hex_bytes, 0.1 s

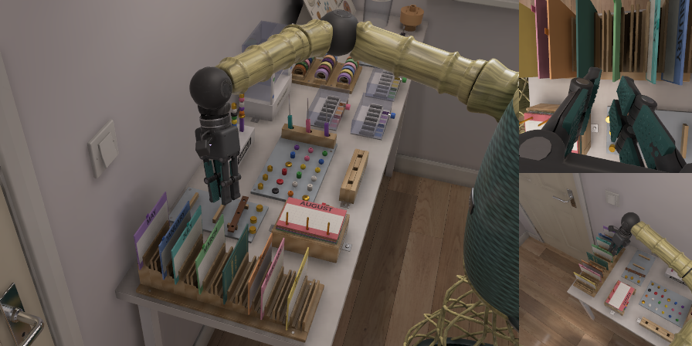R -65 882 1004, 11 94 -33, -78 29 55, 22. Base. Camera 1091, 1 64 77, 100 -1 0

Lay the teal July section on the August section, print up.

87884D80B78F78276ECDB800800800
